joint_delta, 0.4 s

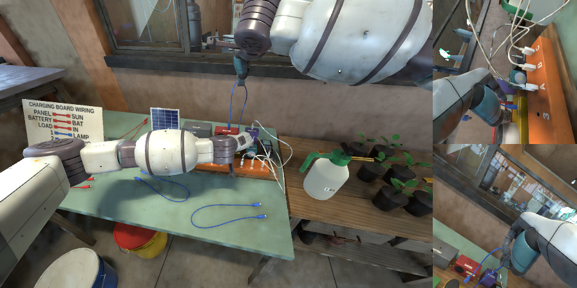R joints 129 32 -86 106 48 -82 76, 817 4 380, 30 0 -95, 95 0 30, 0, tips 24 48 134, 28 64 136, 9 55 80. L joints 97 36 -86 111 8 -59 28, 801 -1 87, 66 27 -71, -55 81 -21, 12, tips 21 -36 153, 23 -81 155, 9 -54 93. Torso joints 406. Base. Camera 230 12 585, 74 10 -66, 14 -99 0

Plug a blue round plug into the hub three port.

R493513509515553479489500t501505498i501496498m500500500 L528531497559548526452499t500500500i500500500m499499500 B500500500
